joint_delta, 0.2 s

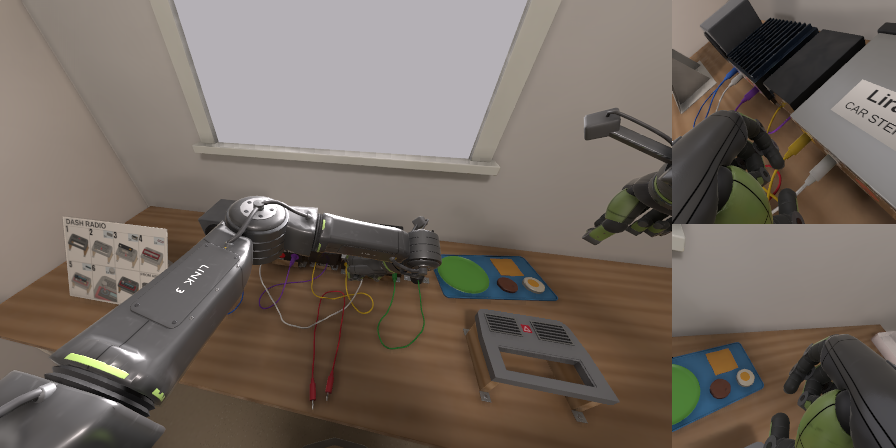R joints 136 65 -111 117 -107 95 -88, 462 -343 1034, 17 4 -99, 71 -70 9, 10, tips 17 29 107, 17 65 108, 6 43 74, -10 40 66, -22 39 59. L joints 90 -1 -103 79 -114 111 -27, 506 21 793, 15 4 -99, -28 -95 -9, 10, tips 17 -29 106, 18 -65 108, 6 -43 74, -10 -40 66, -21 -39 60. Torso joints 290. Base. Head 11 38. Camera 107 14 1272, 77 15 -62, 19 -98 0

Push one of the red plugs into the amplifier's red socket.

R499500499501499500501500t500500500i500499500m500500500r500500500l501500500 L519533486594481467475501t499500500i499500499m500500501r500500500l501500499 B500500500
